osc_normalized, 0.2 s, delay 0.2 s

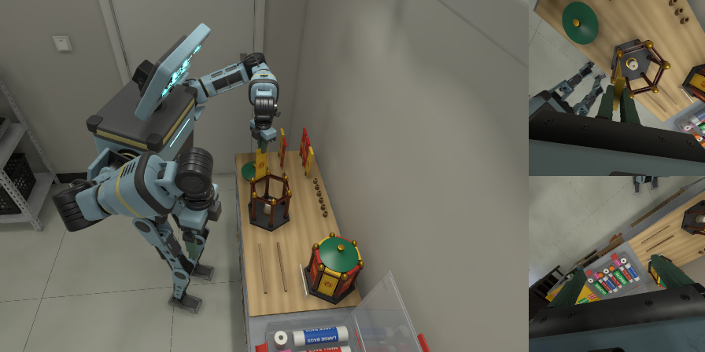R 379 -453 592, 0 0 -100, 0 100 0, 110. L 382 137 362, 1 0 -100, 78 -63 0, 12. Base. Camera 605 -877 1273, -14 68 -72, 97 24 4

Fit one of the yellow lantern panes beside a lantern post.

[0.000, 0.000, 0.000, 0.000, 0.000, 0.000, -1.00, -0.004, -0.006, -0.167, 0.000, 0.000, 0.000, 1.00, 0.000, 0.000, 0.000]
